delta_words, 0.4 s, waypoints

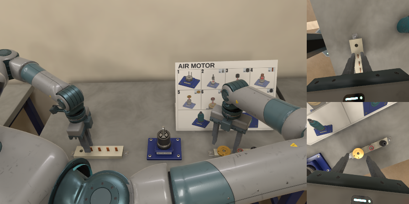R 232 744 598, 0 100 0, 82 0 -57, 70. L -309 758 627, 0 100 0, 5 0 100, 22. Base. Camera 1654, -4 65 76, 100 6 0

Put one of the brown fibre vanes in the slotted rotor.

R right 0 L left 1 down 1 close 22 B500500500
